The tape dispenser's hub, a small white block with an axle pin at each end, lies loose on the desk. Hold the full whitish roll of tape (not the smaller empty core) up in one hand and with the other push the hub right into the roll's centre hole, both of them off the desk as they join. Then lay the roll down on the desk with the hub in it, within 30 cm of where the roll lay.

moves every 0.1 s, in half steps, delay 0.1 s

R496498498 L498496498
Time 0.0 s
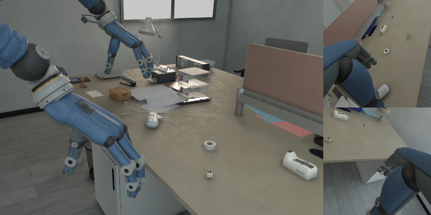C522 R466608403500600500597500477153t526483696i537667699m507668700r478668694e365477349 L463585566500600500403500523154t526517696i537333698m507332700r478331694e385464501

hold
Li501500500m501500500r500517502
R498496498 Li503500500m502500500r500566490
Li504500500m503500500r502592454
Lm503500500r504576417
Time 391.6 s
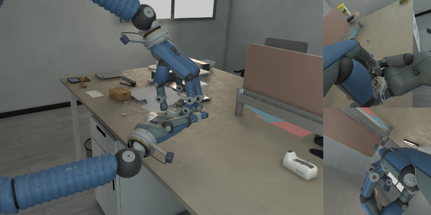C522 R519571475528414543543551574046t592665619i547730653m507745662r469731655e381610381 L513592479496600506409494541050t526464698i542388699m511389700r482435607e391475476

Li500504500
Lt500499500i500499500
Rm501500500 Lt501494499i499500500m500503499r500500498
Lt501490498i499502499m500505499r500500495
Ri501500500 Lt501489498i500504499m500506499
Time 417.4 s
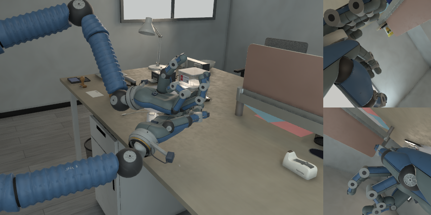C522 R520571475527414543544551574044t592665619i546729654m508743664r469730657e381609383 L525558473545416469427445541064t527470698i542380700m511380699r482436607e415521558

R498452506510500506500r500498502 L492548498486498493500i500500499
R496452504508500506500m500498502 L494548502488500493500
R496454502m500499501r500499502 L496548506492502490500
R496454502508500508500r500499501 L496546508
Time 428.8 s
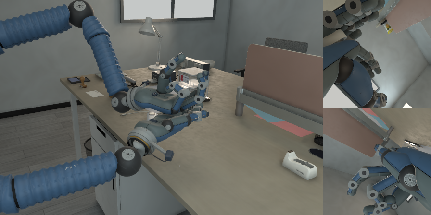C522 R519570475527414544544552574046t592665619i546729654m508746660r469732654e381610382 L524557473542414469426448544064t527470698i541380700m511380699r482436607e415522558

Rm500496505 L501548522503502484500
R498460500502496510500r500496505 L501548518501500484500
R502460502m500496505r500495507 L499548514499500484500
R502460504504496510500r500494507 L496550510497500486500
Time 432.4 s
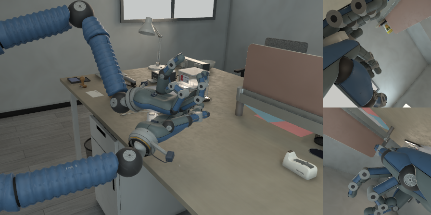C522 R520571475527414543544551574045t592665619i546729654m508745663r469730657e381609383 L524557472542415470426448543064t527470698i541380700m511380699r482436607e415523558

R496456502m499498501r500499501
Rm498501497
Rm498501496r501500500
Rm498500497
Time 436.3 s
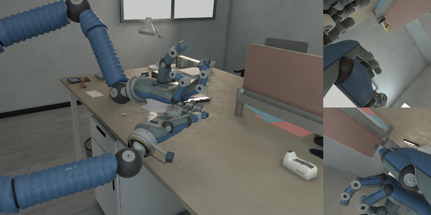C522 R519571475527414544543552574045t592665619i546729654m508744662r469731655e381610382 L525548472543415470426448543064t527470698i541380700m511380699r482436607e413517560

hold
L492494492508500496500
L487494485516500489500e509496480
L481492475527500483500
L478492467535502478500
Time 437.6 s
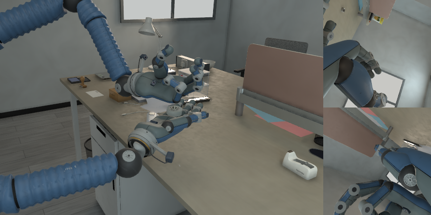C522 R519571475527414544543551574045t592665619i546729654m508744662r469731655e381610382 L515547458517431430412457521064t527470698i541380700m511380699r482436607e411506553

L479478471541502476500
L479478473541502476500
L479478475541506476500
L479480477541510476500
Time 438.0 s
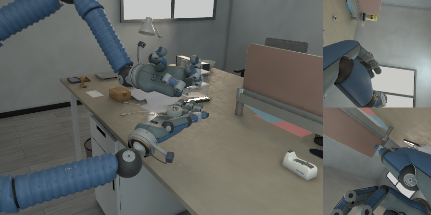C522 R519571475527414544543551574045t592665619i546729654m508744662r469731655e381610382 L512545452507448415407466513064t527470698i541380700m511380699r482436607e408498550

L479482481541514476500
L479486483541516476500e492464458
L481488487541516478500
L483490489541516478500
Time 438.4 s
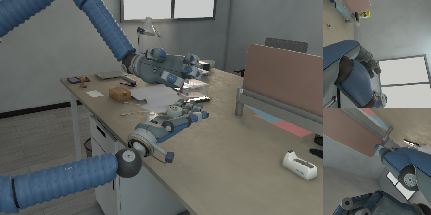C522 R519571475527414544543551574045t592665619i546729654m508744662r469731655e381610382 L508544448495469405404475513064t527470698i541380700m511380699r482436607e404489546

L484494491543514480500
L486498493543514480500
L488502497543514482500
L490506498543514482500
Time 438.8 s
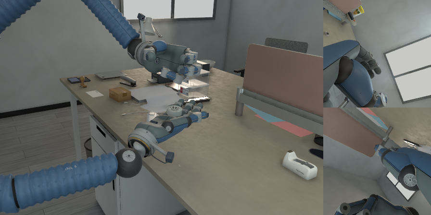C522 R519571475527414544543551574045t592665619i546729654m508744662r469731655e381610382 L505545447484494401403483517064t527470698i541380700m511380699r482436607e400481539

L490510502543512484500
L492514504545512484500
L492518508545512484500
L496522510545512484500
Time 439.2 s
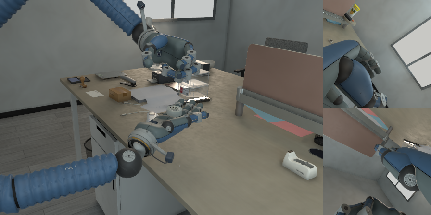C522 R519571475527414543543551574045t592665619i546729654m508744662r469731655e381610382 L503549448477521405403487520064t527470698i541380700m511380699r482436607e397475530

L499528514545510484500
L499534516545510486500
L501536520547508486500e505500438
L501536520547508486500
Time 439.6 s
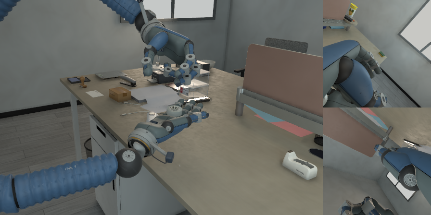C522 R519571474527414543543551574045t592665619i546729654m508744662r469731655e381610383 L503556451474547416403490524064t527470698i541380700m511380699r482436607e394471519

L503536524547506486500
L505534526547506486500
L507534528547506486500
L507534530547504486500
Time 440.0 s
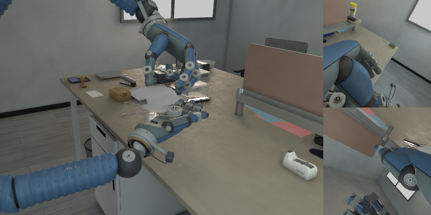C522 R519571475527414543543551574045t592665619i546729654m508744662r469731655e381610382 L504564456476570432404491525064t527470698i541380700m511380699r482436607e392469508

L510532532549502488500
L510530532549502488500e502516418
L512528533549500488500
L512526535549500486500
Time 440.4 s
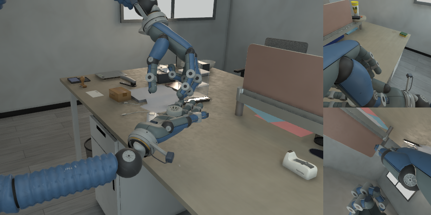C522 R519571474527414543543551574045t592665619i546729654m508744662r469731655e381610383 L507571463480587454403491524064t527470698i541380700m511380699r482436607e390468495

L514524537547500486500
L514522537547500486500
L514520537547498486500
L514520537547496486500e500540408
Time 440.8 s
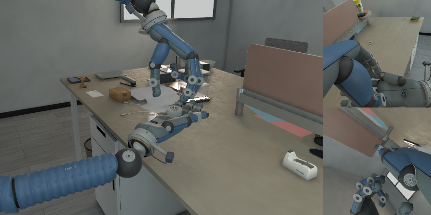C522 R519571474527414543543551574045t592665619i546729654m508744662r469731655e381610383 L510576470487597480403492522064t527470698i541380700m511380699r482436607e387469481

L512522531541496488500e502542420
L509524526534496490500
L505528514522498493500
L500528506
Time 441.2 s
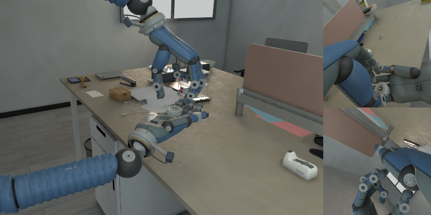C522 R519571474527414543543551574045t592665619i546729654m508744662r469731655e381610383 L513581478494600503402494518064t527470698i541380700m511380699r482436607e384474467

L498518502
L496508500
hold
hold
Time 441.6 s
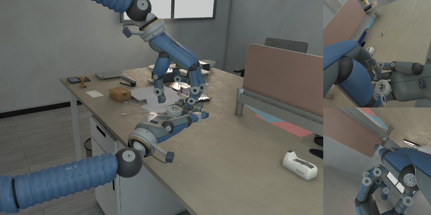C522 R519571475528414544543552574045t592665619i546729654m508744662r469731655e381610383 L514585479496600508402495517064t527470698i541380700m511380699r482436607e385476464

hold
hold
L496508500t500499500
L496520500
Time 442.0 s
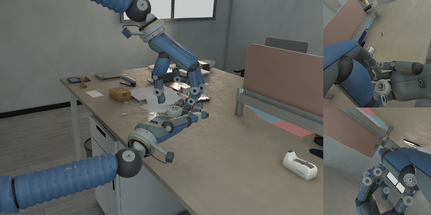C522 R519571474528414544543552574045t592665619i546729654m508744662r469731655e381610382 L513585479496600508402495517064t527470698i541380700m511380699r482436607e385476464

L494530502498500502500
L496530502
L496522502
L496516500
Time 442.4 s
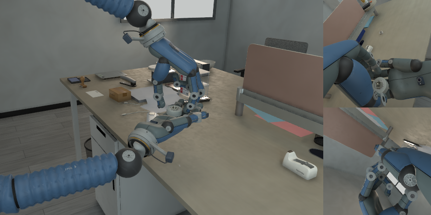C522 R519571475528414544543552574045t592665619i546729654m508744662r469731655e381610383 L513590480495600507402494517063t527470698i541380700m511380699r482436607e386477465

L496508498
L496504498e520514509
Ri501500500
hold
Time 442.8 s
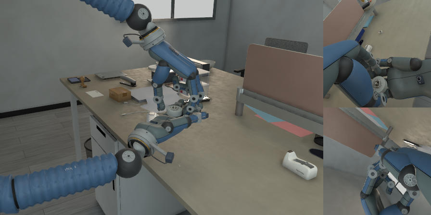C522 R519571474528414544543552574045t592665619i546729654m508744662r469731655e381610382 L513592480495600507402494517063t527470698i541381700m511380699r482436607e387477466

hold
Lt499496500i500505500m500504500
Li500506500m500505500
Lt500496500i500506500m500505500
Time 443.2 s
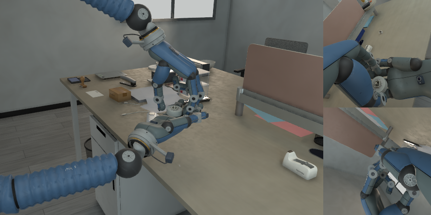C522 R519571475528414543543551574045t592665619i547729654m508744662r469731655e381610383 L513592480496600507402495517059t527467698i541383700m511383699r482436607e387476467

Lt500496500i500506500m500505500
Lt500496500i500506500m500505500
Ri499500500 Lt500496500i500506500m500505500
Lt500501500i500501500m500505500
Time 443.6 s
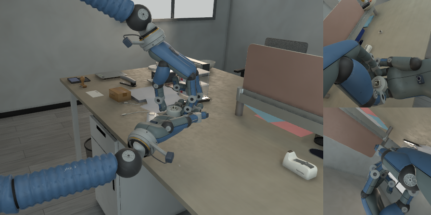C522 R519571474528414544543552574045t592665619i547729654m508744662r469731655e381610382 L513592480495600507402494517048t526464698i542390700m511389700r482436607e387476467

Rr501500500 Lm500505500
Lt500498499i500503499m500501499
Lt500493499i500505499m500502499r500500498
Lt501489498i500506499m500504498r500500495
Lt501487498i499506499
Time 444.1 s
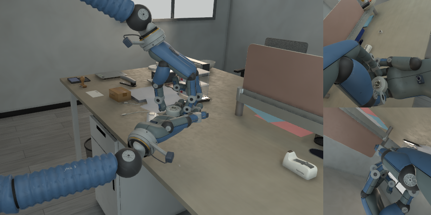C522 R519571474528414544543552574045t592665619i546729654m508744662r470731655e381610382 L513592480495600507402494517048t526465698i542392700m511390700r482436606e387477466

Lr500500495
Lm500505499r500500495
Lr500499495
Lr500499496
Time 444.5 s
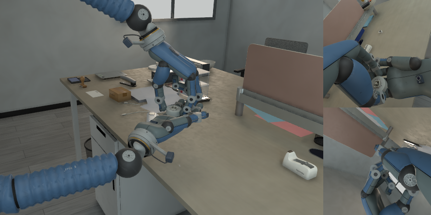C522 R519571475527414544543551574045t592665619i546729654m508744662r470731655e381610383 L513592480495600507402494517046t527463698i542392700m511390699r482436599e387477466

Rm500501500 Lr500499496
Lr500499496
hold
Rm500501498 L498494500500504500500r500498497
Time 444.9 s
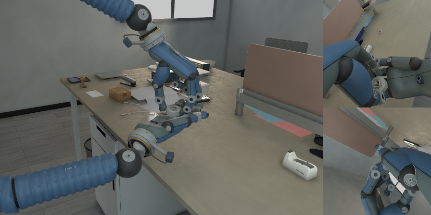C522 R519571475527414544543551574046t592665619i546729654m508746661r470731655e381610383 L513592480495600507402494517046t527463698i542392700m511391700r482434594e387477466

Rm500502498 L498490500500512500500
Rm500501499 L498486502500524502500
Rm500498502 L496486504498536502500r500499499
Rm500498502 L496488506498542502500
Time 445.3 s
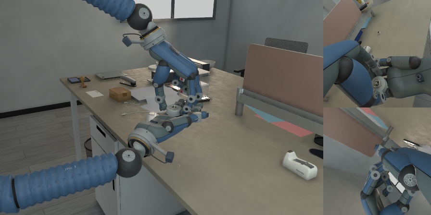C522 R519571474528414543543551574047t592665619i546729654m508748659r470731655e381610383 L513592480495600508403494523046t527463698i542392700m511391700r482432591e388476469

Rm500498501 L496492506496546502500e545500600
L498492504496546502500e549508598
L498494506496548502500
L496496506496546502500
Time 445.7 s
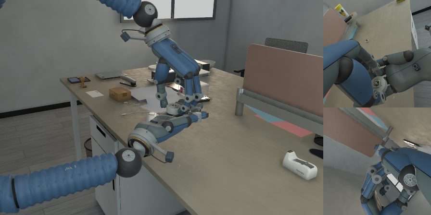C522 R519571475528414544543552574045t592665619i546729654m508744662r470731655e381610382 L513591481496600508412492547046t527463698i542392700m511391700r482431590e392473484

L496498506494546504500
L496500506496544504500
L496502504496540502500
L496504502496532502500
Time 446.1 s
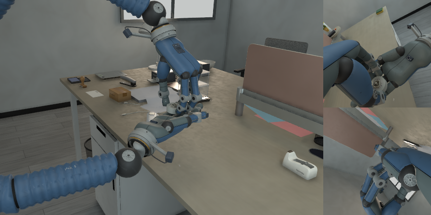C522 R519571475528414544543552574045t592665619i546729654m508744662r470731655e381610382 L513591482496600508429492569046t527463698i542392700m511391700r482431590e398475496

L496504500
L494504500
hold
Lt499490499m500504499r500500501
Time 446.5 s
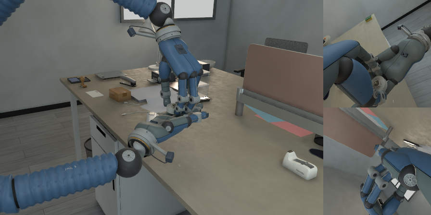C522 R519571475528414544543552574045t592665619i546729654m508744662r470731655e381610382 L513591482495600507439492579045t528462698i542392700m511391700r482431590e401478501

Lt499497499i500499499m500499499r500502507
Lt499504500i500492500m500493500r500503512
Lt499506500i500490500m500491500r500500511
Lt499507500i500491500m500492500r500501509
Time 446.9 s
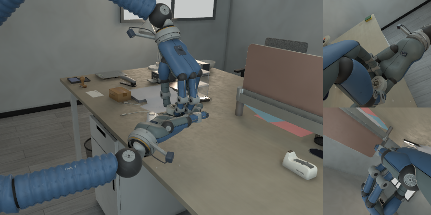C522 R519571475528414544543552574045t592665619i546729654m508744662r470731655e381610382 L513592483496600507439492579049t527463698i542389700m511388699r482434597e401478502

Lt500504500i500496500m500497500r500502505
Li500499500r500502503
hold
hold
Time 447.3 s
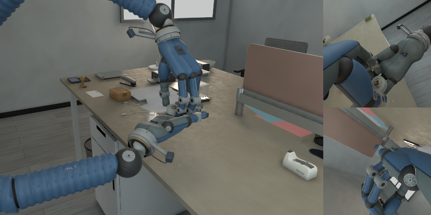C522 R519571475528414544543552574045t592665619i546729654m508744662r470731655e381610382 L513592483496600507439492579063t526469698i542381700m511381700r482435606e401478502

hold
L498484496m500499500
L498472496e510514502
L500452494e506508500
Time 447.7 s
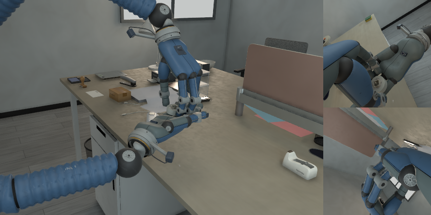C522 R519571475528414544543552574045t592665619i546729654m508744662r470731655e381610382 L513592483496600507439492579063t526470698i542381700m511381700r482435606e401478501

L498438494e504506500
L493436488494498502500i500499500
L489444481484496505500
L485460471472494509500
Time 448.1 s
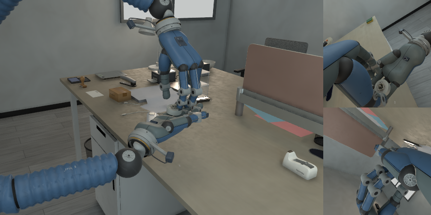C522 R519571474528414544543551574045t592665619i546729654m508744662r470731655e381610382 L513583482496600506439493579063t526470698i542381700m511380700r482435607e399476502

L482472465463490514500
L480478459457488516500
L478474455453488516500
L476470453453488514500e523526569
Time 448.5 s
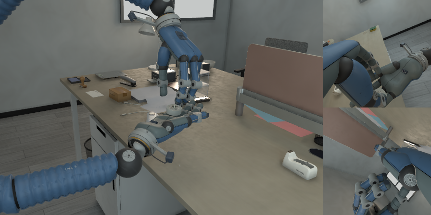C522 R519571475528414544543552574045t592665619i546729654m508745662r470731655e381610382 L511579476488599488435502576064t526470698i542380700m511380700r482435607e400476508

L476466455455486516500e521528567
L478464457455486516500i500501500
Rm500499502 L480460459457486516500
Rm500500501 L482460461457484516500
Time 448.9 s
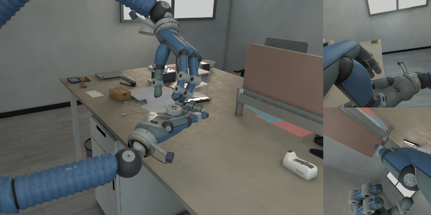C522 R519571474528414544543552574045t592665619i546729654m508745662r470732655e381610382 L507574467480590461428514568064t526470698i542380700m511380700r482435607e401477519

L484458463457484518500
L484456465457484520500
L486458467459484520500e518532549
Rr499499500 L486456469459484522500
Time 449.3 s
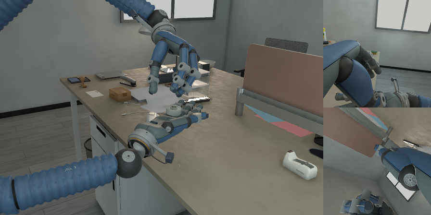C522 R519571474528414544543552574046t592665619i546729654m508745662r470732655e381611382 L504567459475575438421521557063t526470698i542381700m511380700r482435607e401479527

L489456471459484522500i500499500
L491456474459484524500
Rr500499502 L493454476459482524500
Rr500500501 L493458480461482526500
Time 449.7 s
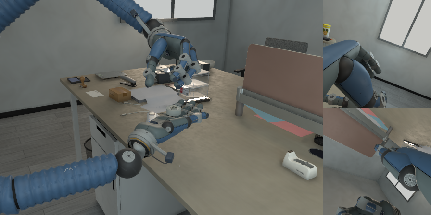C522 R519571474527414544543552574046t592665619i546729654m508745662r469731655e381610382 L503559453473554420413522544064t526470698i542380700m511380700r482435607e401481536

Rr500499502 L495460480461484526500
L497466484461484526500
L499470486461484528500e520540535
Rr501499501 L500476490463484530500e520540535
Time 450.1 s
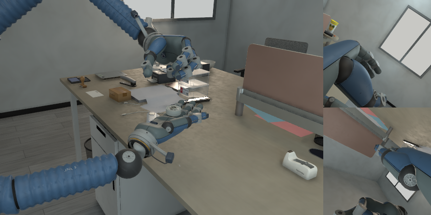C522 R519572475527414544543552574045t592665619i546729654m508745662r469731655e381610382 L503551449475530408406517531064t526470698i542380700m511380700r482435607e401484542

Rm500499501 L502478492463486530500
L502482494463486530500i500501500
L504488496463486530500
L506492500463486532500
